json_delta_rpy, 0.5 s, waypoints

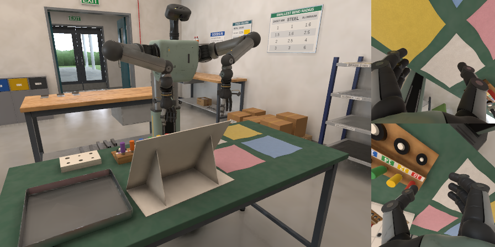R 345 -209 150, 0 2 -100, -59 81 2, 64, tips 0 -42 145, 23 40 147, 0 40 146, -23 40 147. L 403 170 175, -1 0 -100, 59 -81 -1, 105, tips 0 63 145, 23 -60 147, 0 -60 147, -23 -60 147. Base. Camera 1500 -772 537, -82 49 -30, 51 86 0

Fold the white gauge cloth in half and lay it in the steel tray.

{"right": {"position": {"x": 7.7, "y": 49.3, "z": -0.5}, "rotation": {"roll": -0.1, "pitch": 0.1, "yaw": 19.3}, "thumb": {"thumb_x": 0.0, "thumb_y": -0.5, "thumb_z": 0.0}, "index": {"index_x": 0.0, "index_y": 0.4, "index_z": 0.0}, "middle": {"middle_x": 0.0, "middle_y": 0.4, "middle_z": 0.0}, "ring": {"ring_x": 0.0, "ring_y": 0.4, "ring_z": 0.0}}, "left": {"position": {"x": -11.9, "y": -31.3, "z": -10.6}, "rotation": {"roll": 0.1, "pitch": 0.0, "yaw": 19.6}, "grip": 0.74, "thumb": {"thumb_x": 0.0, "thumb_y": -5.7, "thumb_z": 0.1}, "index": {"index_x": 0.0, "index_y": 6.0, "index_z": -0.1}, "middle": {"middle_x": 0.0, "middle_y": 6.0, "middle_z": -0.1}, "ring": {"ring_x": 0.0, "ring_y": 6.0, "ring_z": -0.1}}, "base": {"forward": -0.1, "left": 0.0, "turn_left": 0.0}}
